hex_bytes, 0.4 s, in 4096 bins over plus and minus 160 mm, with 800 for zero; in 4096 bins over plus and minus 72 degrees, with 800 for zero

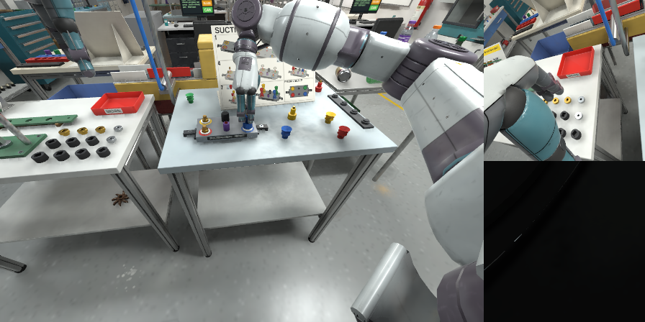R 18 294 500, 1 100 0, -19 0 -98, 8, tips 22 43 153, 34 73 154, 9 70 154. L -332 109 409, 0 100 0, 62 0 -78, 119, tips 22 14 152, 30 -130 154, 6 -130 154. Base. Camera 374, 0 71 71, 100 0 0

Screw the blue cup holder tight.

815802806803803BA3FFF8018197F37F97EE7FB800800800800800800800800800000800800800800800800800800800800800800
